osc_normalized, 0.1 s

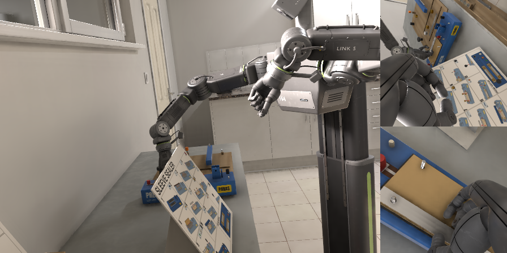R 514 -294 74, -31 -17 -93, 45 84 -31, 13, tips 14 21 90, 14 58 92, 5 37 62, -9 35 55, -18 33 50. L 471 269 367, 57 -2 -82, 34 92 21, 0, tips 15 -31 91, 16 -48 92, 6 -37 62, -8 -34 56, -18 -33 50. Base. Camera 1009 1031 535, -40 -90 -18, -90 42 -13

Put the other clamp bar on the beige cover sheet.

[-0.002, -0.002, 0.035, 0.000, 0.000, 0.000, 0.68, 0.000, 0.000, 0.000, 0.000, 0.000, 0.000, 0.000, 0.000, 0.000, 0.000, 0.000, 0.000, 0.000, 0.000, 0.000, 0.000, 0.000, 0.000, 0.000, 0.000, 0.000, 1.00, 0.000, 0.000, 0.000, 0.000, 0.000, 0.000, 0.000, 0.000, 0.000, 0.000, 0.000, 0.000, 0.000, 0.000, 0.000, 0.000, 0.000, 0.000]
